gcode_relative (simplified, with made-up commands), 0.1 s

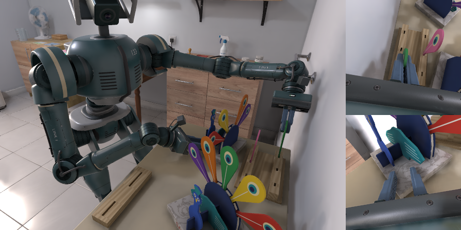R 417 119 34, 39 83 -40, 90 -43 0, 28. L 649 249 146, 24 -67 -71, -96 -29 -5, 3. Base. Camera 797 -423 506, -61 63 -47, 71 70 1

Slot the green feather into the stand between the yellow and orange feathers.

T2 G91 G1 X-9.4 Y-4.9 Z15.0 A0.1 B0.2 C-0.7 S0.4
